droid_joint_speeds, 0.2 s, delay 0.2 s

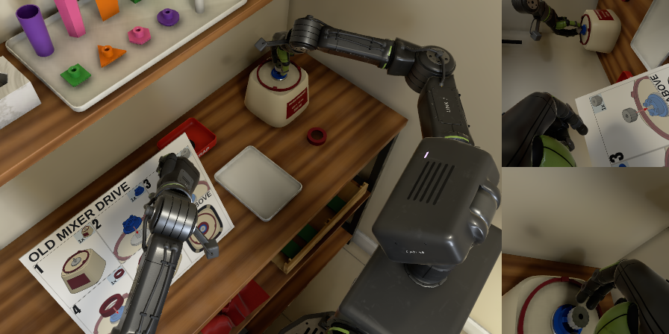R joints 89 60 -83 84 55 -79 65, 585 -435 165, 1 0 -100, 78 -63 0, 34, tips 14 22 124, 24 71 125, 6 72 125, -10 40 63, -22 40 57. L joints 92 48 -69 116 75 -60 -28, 512 93 295, 69 5 -72, -8 100 0, 30, tips 15 -15 124, 15 -78 126, 7 -43 74, -10 -40 66, -21 -39 60. Torso joints 435. Base. Camera 75 409 1144, 32 -45 -84, -80 -60 1

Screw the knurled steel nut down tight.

[0.00, 0.01, 0.00, 0.01, 0.00, 0.00, 0.00, 0.66, 0.001, 0.010, 0.002, 0.000, -0.007, 0.000, 0.000, -0.010, 0.000, 0.000, 0.000, 0.005, 0.000, 0.000, 0.000, 0.00, 0.00, 0.00, 0.01, 0.00, -0.01, 0.01, 0.68, 0.000, 0.000, 0.000, 0.000, 0.000, 0.000, 0.000, 0.000, 0.000, 0.000, 0.000, 0.000, 0.000, 0.000, 0.000, 0.000, 0.000, 0.000, 0.00]
